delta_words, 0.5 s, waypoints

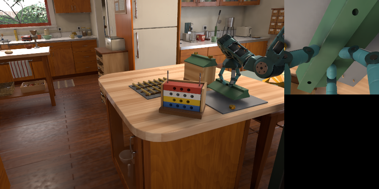R 479 379 1090, -3 100 -1, -93 -3 -38, 35, tips 0 -32 153, 20 11 150, -19 11 151. Base. Camera 1377, -1 37 93, 100 3 0

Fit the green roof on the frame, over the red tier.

R left 122 down 1 away 16 tipnear 5 cw 10 tipleft 15 close 15t500516494i496491497m506490496 B500500500
